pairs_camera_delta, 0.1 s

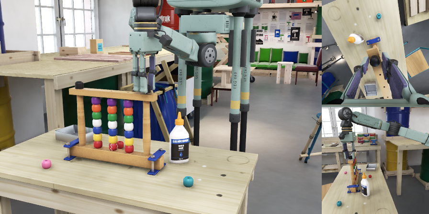R -42 -64 982, 0 97 22, -63 17 -75, 34. Camera 414, 0 -97 -23

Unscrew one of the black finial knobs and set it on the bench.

rotation rx=+0.0 ry=+30.8 rz=+6.6
